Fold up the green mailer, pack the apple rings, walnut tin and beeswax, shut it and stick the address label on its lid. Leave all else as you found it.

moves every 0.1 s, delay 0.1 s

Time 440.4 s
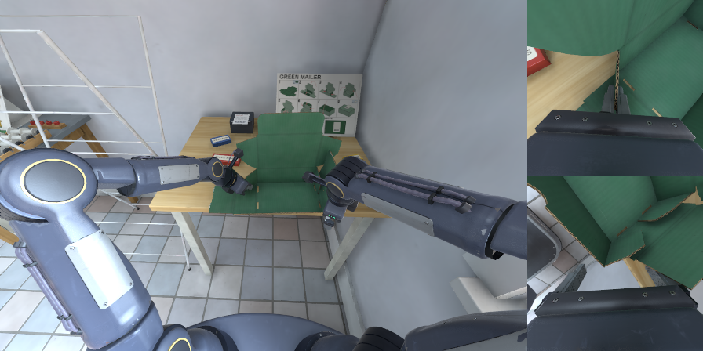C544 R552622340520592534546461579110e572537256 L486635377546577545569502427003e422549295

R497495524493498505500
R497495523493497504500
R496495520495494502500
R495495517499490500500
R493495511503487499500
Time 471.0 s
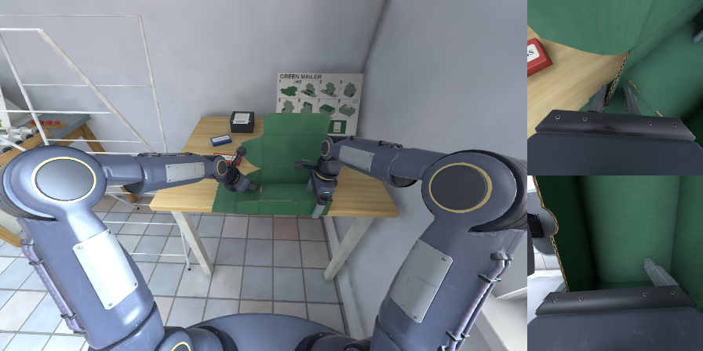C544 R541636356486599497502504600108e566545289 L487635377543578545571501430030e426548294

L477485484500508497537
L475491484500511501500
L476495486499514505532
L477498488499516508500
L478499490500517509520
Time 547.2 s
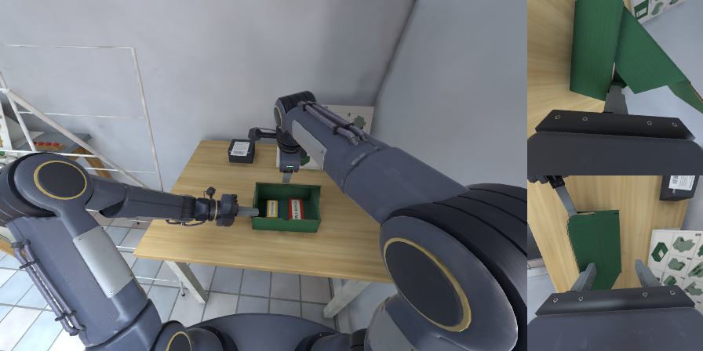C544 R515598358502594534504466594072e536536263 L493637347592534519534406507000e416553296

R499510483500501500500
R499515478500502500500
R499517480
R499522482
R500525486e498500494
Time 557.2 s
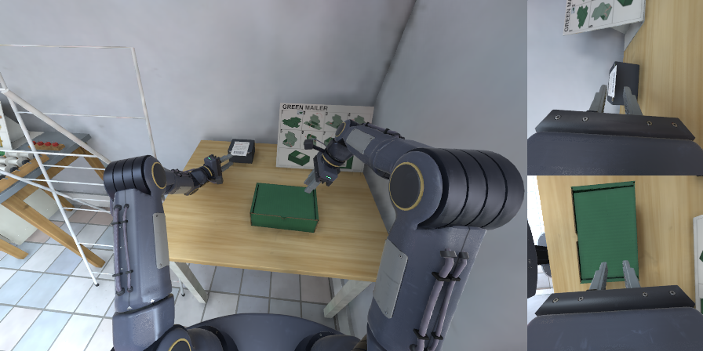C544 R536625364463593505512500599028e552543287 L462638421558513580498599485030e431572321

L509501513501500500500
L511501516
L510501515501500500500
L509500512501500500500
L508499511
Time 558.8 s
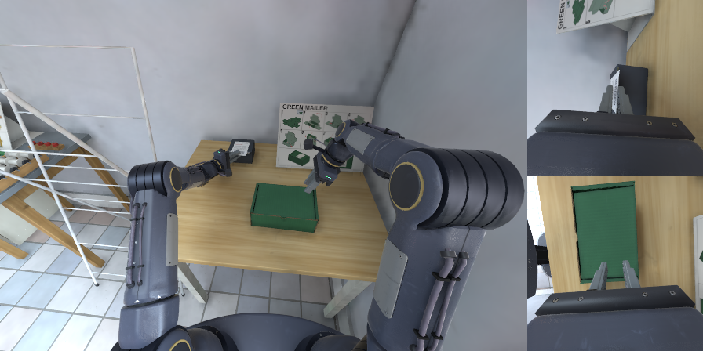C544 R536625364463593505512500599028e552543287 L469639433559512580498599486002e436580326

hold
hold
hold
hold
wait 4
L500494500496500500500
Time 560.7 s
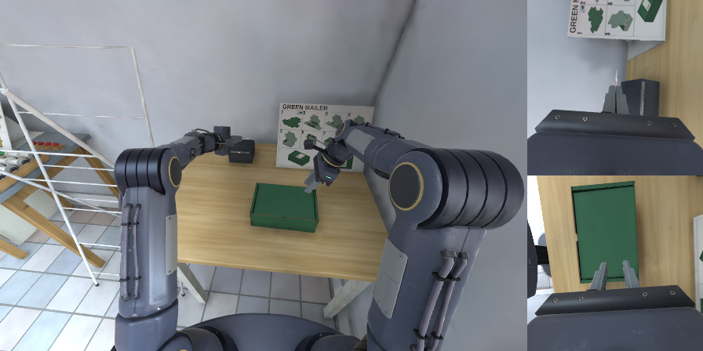C544 R536625364463593505512500599028e552543287 L475616428558537573495590458000e444563316

L530498452
L531499451499501500500
L531499451499501500500e503479472
L530499453499501500500
L531498452499502500500
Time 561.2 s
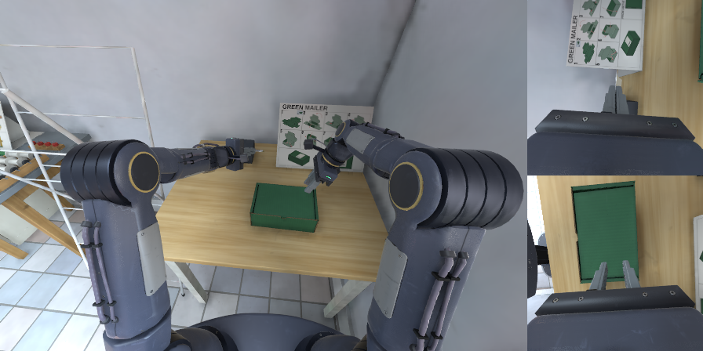C544 R536625364463593505512500599028e552543287 L490615404559538572495590457000e444548300

L530498452
L530499453499501501500
L530499453
L530499453499501500500
L529499453
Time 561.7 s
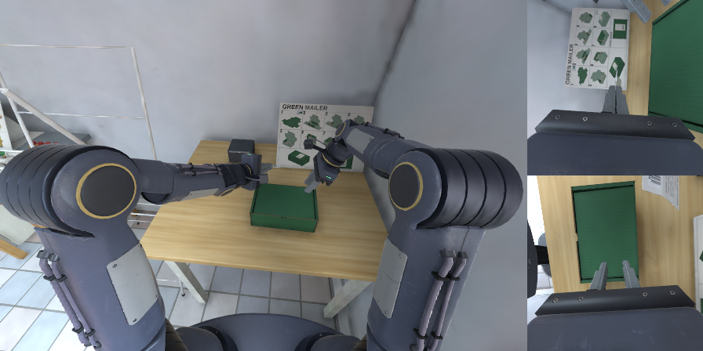C544 R536625364463593505512500599028e552543287 L506615379559539570494589455000e446540286

L529499453499501500500
L529498454499501500500
L527500459498501500500
L519506474495501501500
L512511489493500501500
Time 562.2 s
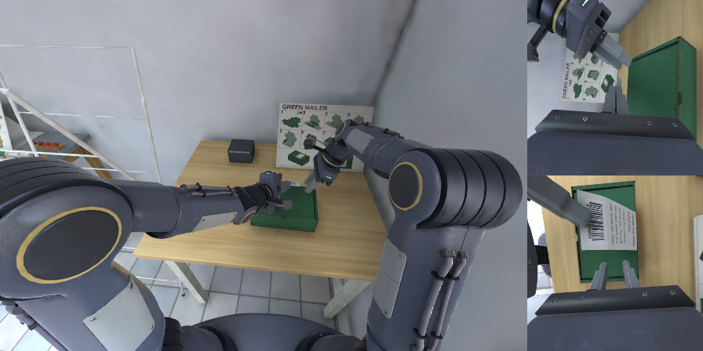C544 R536625364463593505512500599028e552543288 L520615357561541568493588453000e453536271

L505508498495500500500
L501503499498500500500
hold
L500499499
hold
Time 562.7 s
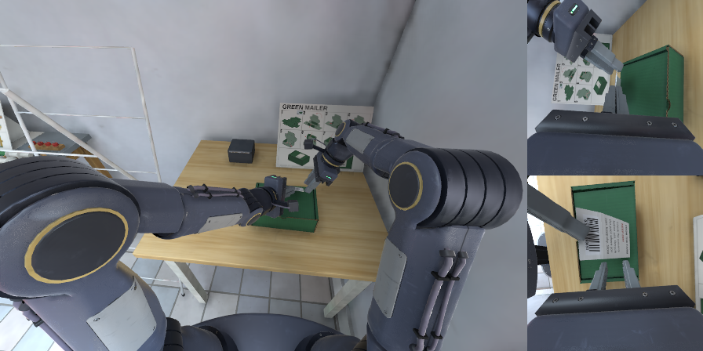C544 R536625364463593505512500599028e552543288 L522618356560546566492585448000e454536272

hold
L500505499
L500510498
L499513497e513502504
L499512495e513502503
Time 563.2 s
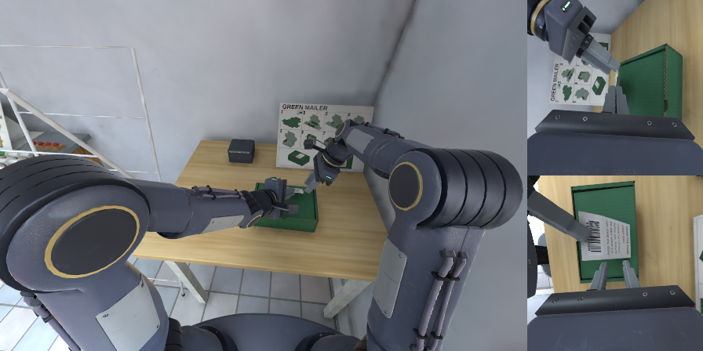C544 R536625364463593505512500599028e552543288 L522621356560546565492585448000e456536273

L499512493e511502502
R498501499 L499512492e510502502
R491507500500501500500 L498512492e510502502
R483514501500502500500 L498512492e510502503
R476519502 L498512493e511503504
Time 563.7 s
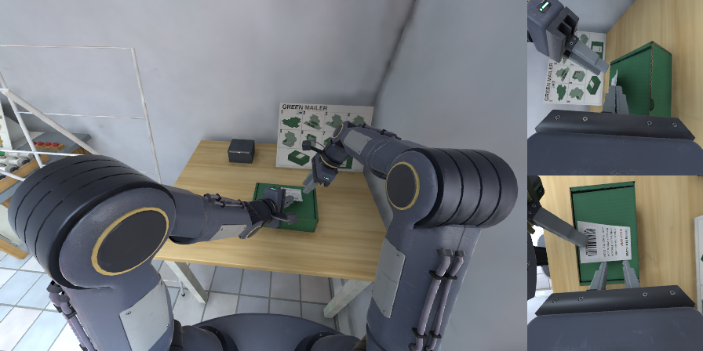C544 R534627364463593505513500599028e551544288 L521627353560546565492585448000e462537274

R475521502500502500500 L499512494
R480520501 L499513495
R487517500 L499512496
R494513500 L500507497
R498510499 L500502498
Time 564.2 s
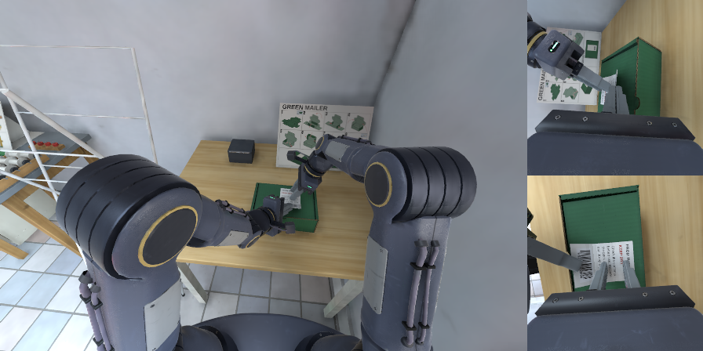C544 R524637365463593505515500599028e546546292 L521634350560546566492585448000e468539276

R499507499
R499506499500500499500
hold
hold
L500496498500501499513
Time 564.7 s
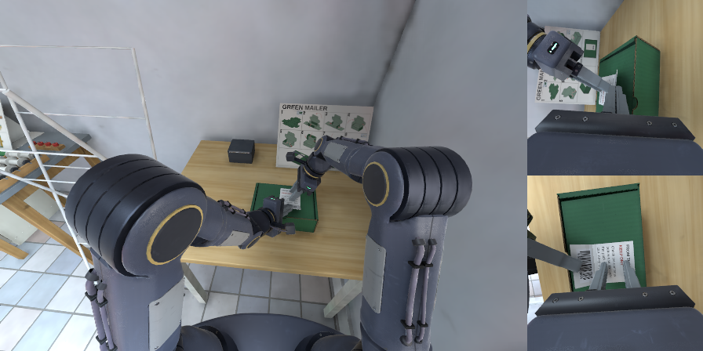C544 R524637366463593505515500599028e546546293 L521635351560546565492585448000e469540277

L500495497
hold
hold
L500495497
hold
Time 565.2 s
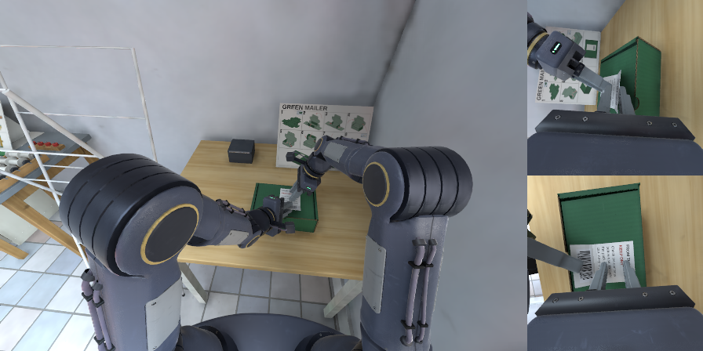C544 R524637365463593505515500599028e546546293 L521634351560546565492585447013e468539277

L500499499500500500500
L500500499
R499506500 L497499495
L493497490
L491497487
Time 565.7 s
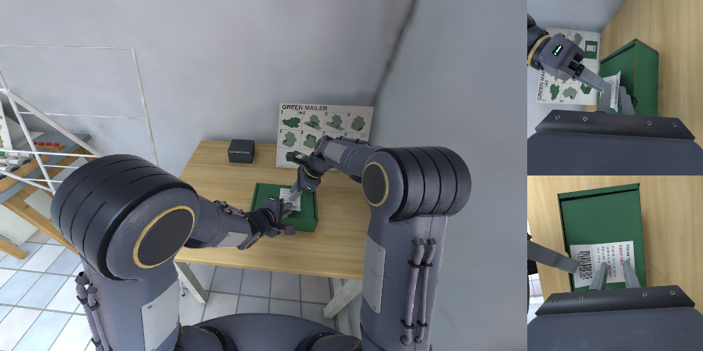C544 R524637366463593505515500599028e546546293 L520633349560546565492585447013e467539276

L489496488500500500508
L484492493501499500500
R499505499 L477487497501499501524
R499499498 L467481502501498501500
R499494494 L458476506502497501537
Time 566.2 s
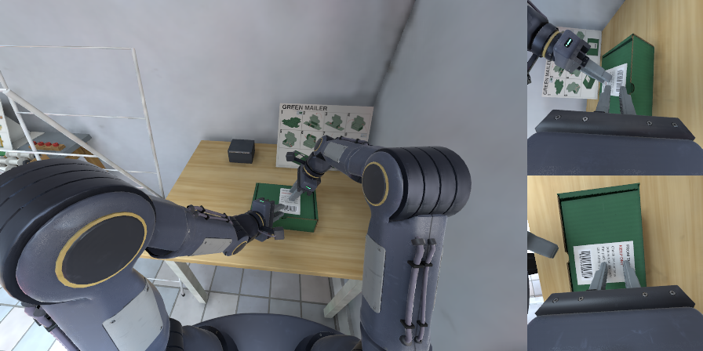C544 R524637366463593505515500599028e546546293 L512629345559546566492585448023e458536271

R498492483e501491485 L454473506502497501500
R497494474e502488480 L455473505502498502515
R496500477e502491484 L463478505501498501500
R498505485 L473484504501498501500
R499509492 L486492502
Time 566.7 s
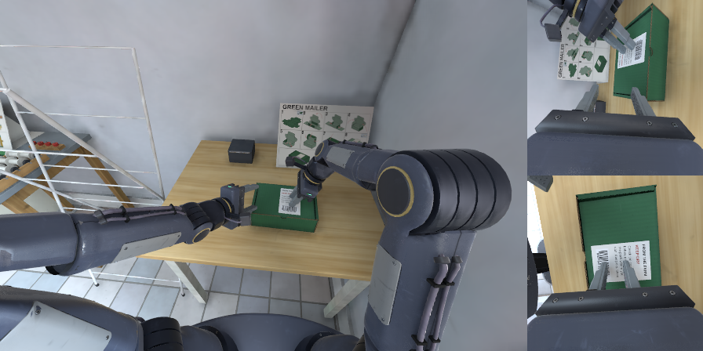C544 R523636357463593506515500599028e547542286 L490617348556545570493586450060e430536260

R499509496
R500506498
hold
L500500500
hold
hold
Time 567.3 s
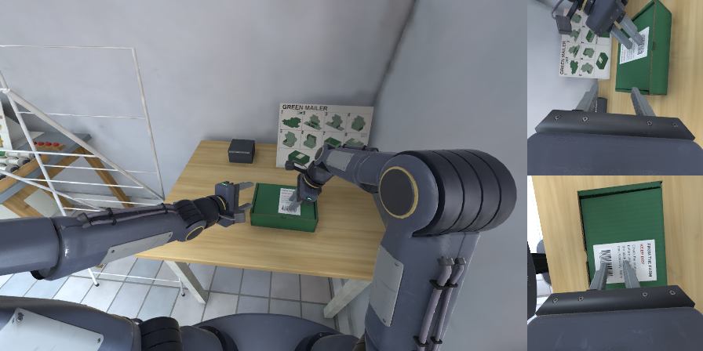C544 R523638356463593507515499599028e548542286 L488616349555545570492587450060e426537258

hold
hold
L501499499
L502499499
L502499499
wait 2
R503495498
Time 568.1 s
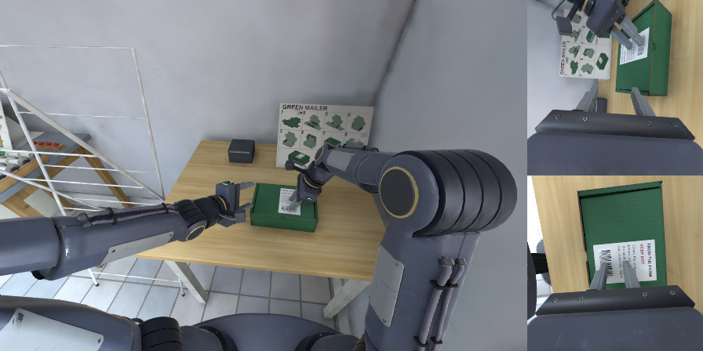C544 R523638356463593507515499599028e548542286 L489615349555545570493587450060e426536258

R508484497499500500508
R517473496501500499500
R526469493502500498522
R535469491503500497500
R542468490503500497516e519491474
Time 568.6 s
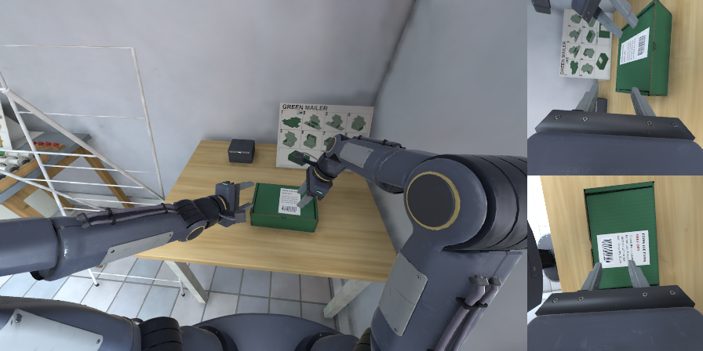C544 R529629354465593507515498599048e552540280 L489615349555545570492587451060e426537258

R544468489504500497500e519493474
R543468489504500496507
R536474490503500497500
R526482493502500497500
R513491496
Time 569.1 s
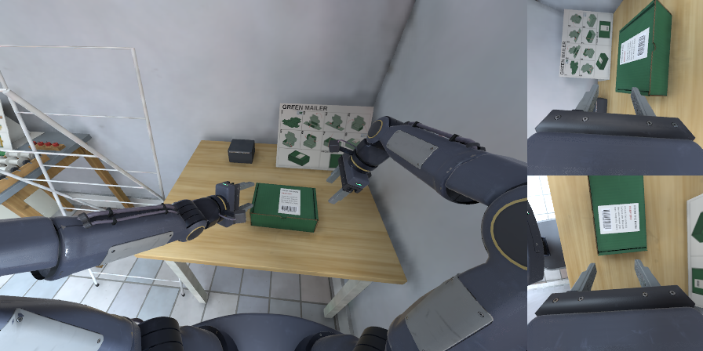C544 R552612349470594514515490598070e562536266 L488616349555545570492587451060e426536258

hold
R500499499
hold
hold
hold
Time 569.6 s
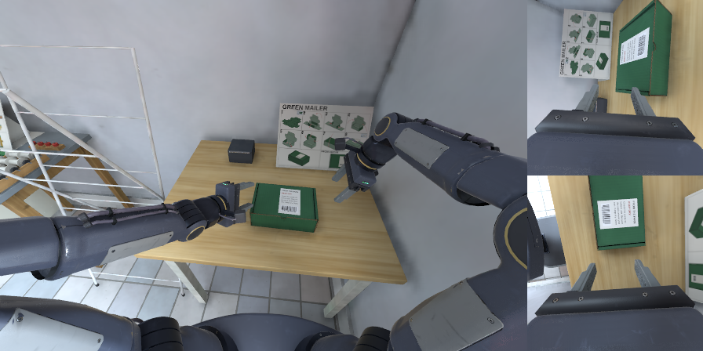C544 R554611349471595514515490598070e564536264 L489616349555545570492587450060e426536258

hold
hold
R500500499
hold
hold
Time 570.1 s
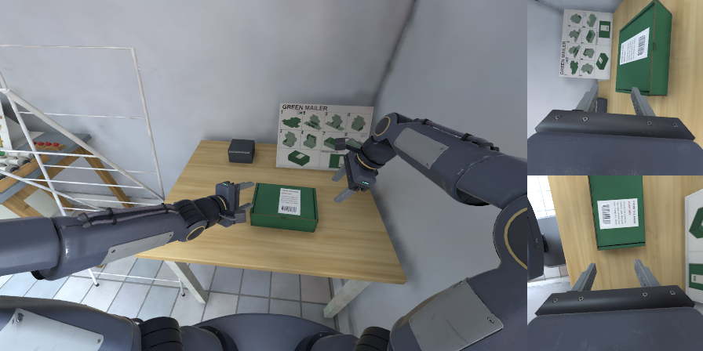C544 R554611349471595514515490598070e564536264 L489616349555545570492587450060e426536258

done
